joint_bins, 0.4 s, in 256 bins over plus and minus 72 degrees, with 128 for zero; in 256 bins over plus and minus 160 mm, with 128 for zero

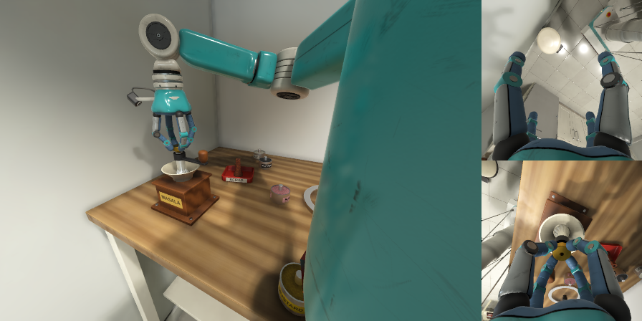R joints 54 62 -41 103 81 -102 154, 456 -330 1039, 0 0 -100, -31 -95 0, 23, tips 0 -18 123, 18 0 122, 0 18 122, -18 0 123. L joints 27 110 -12 111 -66 96 -66, 324 483 1190, 0 0 -100, 0 -100 0, 126, tips 0 73 123, 73 0 123, 0 -73 123, -73 0 123. Torso joints 525. Base. Head -59 22. Camera 124 -79 1156, 47 -79 -38, -86 -51 0

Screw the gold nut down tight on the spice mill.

128 128 128 129 127 128 126 57 128 114 133 144 129 135 128 145 135 110 129 136 128 128 128 128 128 128 128 255 128 128 128 128 128 128 128 128 128 128 128 128 128 128 128 128 128 128
